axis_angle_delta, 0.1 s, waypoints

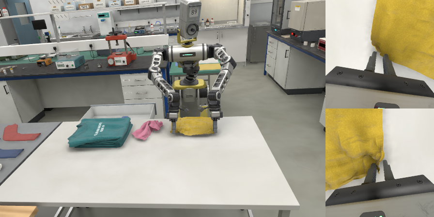R 639 -99 823, 29 -5 -95, 96 -1 29, 20. L 640 152 824, 29 1 -96, -96 0 -29, 20. Base. Camera 1893 15 1571, -90 -12 -42, -9 99 -8

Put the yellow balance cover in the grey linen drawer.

right position: 3.6 -0.2 0.5; rotation: 0.19 -0.97 0.14 9.7; gripper: 2.3
left position: 3.5 0.2 0.4; rotation: -0.02 -1.00 -0.01 10.0; gripper: 2.3
base: 0.0 0.0 0.0
